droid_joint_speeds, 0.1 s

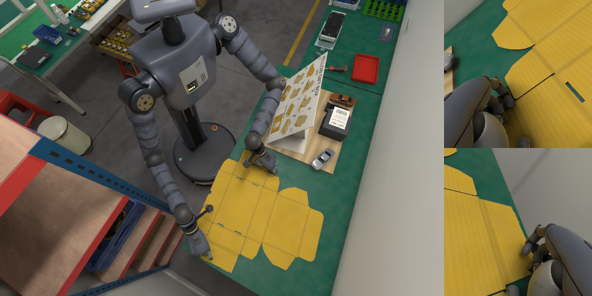R joints 9 19 12 92 10 -58 10, 569 -432 803, 17 -5 -98, 93 -33 18, 29, tips 17 16 107, 16 78 107, 6 43 75, -10 40 66, -22 39 59. L joints 51 16 -80 91 23 -86 93, 520 6 800, -9 -11 -99, -94 -31 12, 29, tips 16 -16 107, 16 -78 108, 6 -43 74, -10 -40 66, -22 -40 60. Torso joints 721. Base. Camera 648 -331 1815, -32 26 -91, 72 70 -6

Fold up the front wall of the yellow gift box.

[-0.22, -0.06, 0.05, 0.28, -0.06, -0.05, 0.08, 0.66, 0.000, 0.000, 0.000, 0.000, 0.000, 0.000, 0.000, 0.000, 0.000, 0.000, 0.000, 0.000, 0.000, 0.000, 0.000, -0.09, 0.09, -0.02, 0.20, -0.10, -0.08, 0.12, 0.69, 0.000, 0.000, 0.000, 0.000, 0.000, 0.000, 0.000, 0.000, 0.000, 0.000, 0.000, 0.000, 0.000, 0.000, 0.000, 0.000, 0.000, 0.000, 0.00]
